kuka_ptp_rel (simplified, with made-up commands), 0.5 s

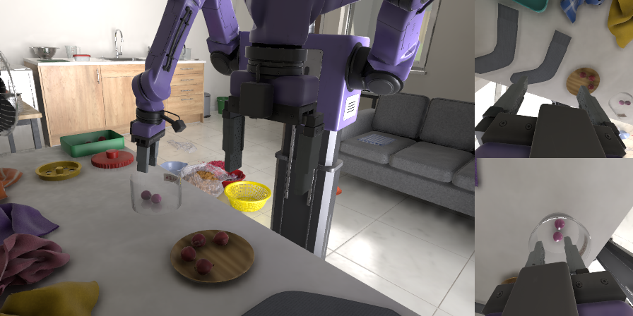R joints 146 -11 2 119 10 -29 79, 437 -229 904, 4 -11 -99, -92 -40 1, 39. L joints 132 12 21 62 2 -89 38, 624 240 1075, 0 0 -100, 0 -100 0, 94. Torso joints 760. Base. Camera 963 430 1234, -77 -54 -35, -58 81 5

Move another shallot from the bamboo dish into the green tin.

R: PTP_REL {A1 -3.50, A2 1.57, A3 9.69, A4 -7.64, A5 -12.74, A6 -4.57, A7 -16.27}
L: PTP_REL {A1 0.36, A2 0.13, A3 -0.06, A4 0.60, A5 -0.18, A6 0.35, A7 -0.03}
